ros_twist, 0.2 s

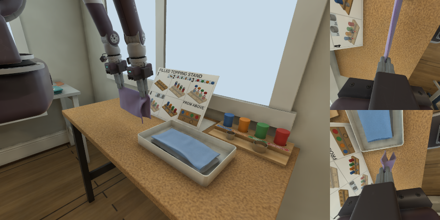R 489 14 200, 14 -1 -99, -99 0 -14, 5. L 492 206 200, 15 1 -99, -99 0 -15, 5. Base. Camera 73 -522 393, 67 65 -37, 70 -71 2

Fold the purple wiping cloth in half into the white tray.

right_twist: {linear: {x: 0.051, y: -0.181, z: -0.001}, angular: {x: 0.03, y: -0.07, z: 0.01}}
right_gripper: {position: 0.005}
left_twist: {linear: {x: 0.051, y: -0.180, z: 0.003}, angular: {x: -0.02, y: -0.07, z: 0.01}}
left_gripper: {position: 0.005}
cmd_vel: {linear: {x: 0.000, y: 0.000}, angular: {z: 0.00}}
